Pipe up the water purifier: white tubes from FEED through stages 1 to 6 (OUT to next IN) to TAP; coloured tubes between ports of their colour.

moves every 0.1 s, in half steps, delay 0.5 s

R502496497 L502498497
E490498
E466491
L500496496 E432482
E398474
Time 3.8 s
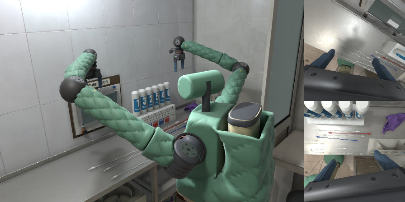C518 R550598740500600500552500585110e656591690 L404603633500600500552500585110e415566507

E374468
E367466
E378469
E405476
E441485
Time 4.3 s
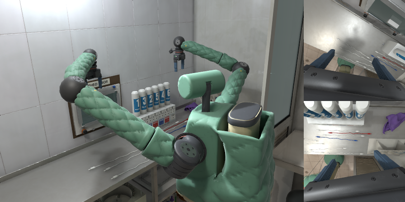C518 R550597740500600500552500585110e656591690 L404603633500600500552500585110e415566507

hold
hold
hold
hold
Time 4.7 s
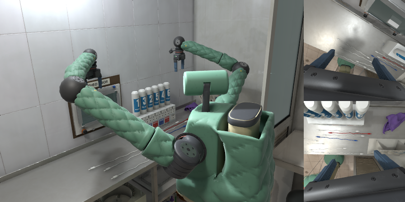C518 R550597740500600500552500585110e656591690 L404603633500600500552500585110e415566507

hold
hold
E503501
E518507
